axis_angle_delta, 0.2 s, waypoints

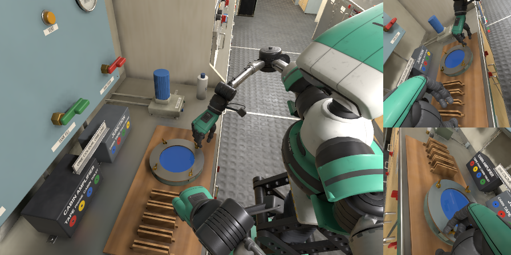R 379 -138 65, 0 -1 -100, 65 76 -1, 18, tips 15 21 124, 16 65 125, 6 43 74, -10 40 66, -21 39 59. L 363 254 220, 0 0 -100, -46 89 0, 25, tips 15 -27 124, 23 -67 126, 6 -68 125, -10 -40 66, -22 -39 59. Base. Camera 366 494 722, 8 -73 -68, -99 -14 4

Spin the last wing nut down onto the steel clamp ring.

right position: 1.4 0.8 -0.1; rotation: 0.68 0.30 0.67 0.3; gripper: 1.9; thumb: 0.0 -0.1 0.0; index: 0.0 0.4 0.1; middle: 0.0 0.0 0.0; ring: 0.0 0.0 0.0; little: 0.0 0.0 0.0
left position: 0.0 0.0 0.0; gripper: 2.5; thumb: 0.0 0.0 0.0; index: 0.0 0.0 0.0; middle: 0.0 0.0 0.0; ring: 0.0 -0.1 -0.1; little: 0.0 0.0 0.0
base: 0.0 0.0 0.0
